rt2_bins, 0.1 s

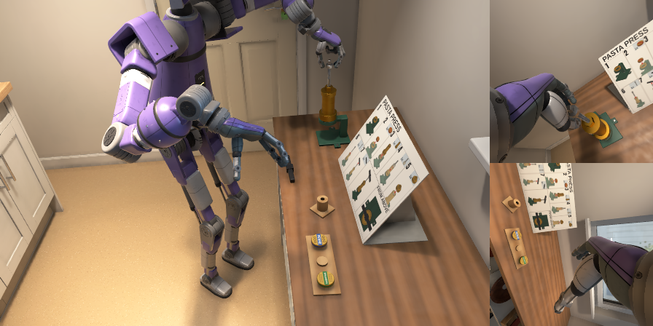R 538 -369 370, 57 -40 -72, 57 82 0, 96, tips 15 -12 123, 21 106 124, 4 106 125, -13 107 122. L 401 297 327, 0 0 -100, -83 -56 0, 31, tips 15 -23 125, 24 -70 125, 6 -70 125, -10 -40 66. Base. Camera 1013 -1019 1014, -49 62 -61, 82 56 -9

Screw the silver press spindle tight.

0 128 128 128 128 128 128 0 128 128 128 128 128 128 128 128 128 128 128 128 128 128 128 128 128 128 171 128 128 128 128 128 128 128 128 128 128 128 128 128 128 128
